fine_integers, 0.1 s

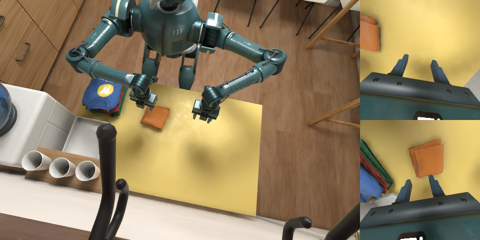R 432 -22 907, 2 0 -100, 15 99 0, 44. L 435 251 907, 8 -1 -100, 9 100 0, 59. Base. Camera 776 159 1796, -33 -1 -94, -19 98 6
43159,-2193,90664,2299,31148,37,4446,43450,25139,90733,1422,30602,-43,5854,0,0,0

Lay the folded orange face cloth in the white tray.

43229,-77,89865,1492,31372,70,4446,43528,26845,90932,1403,30569,-4,5854,-6,-12,-1
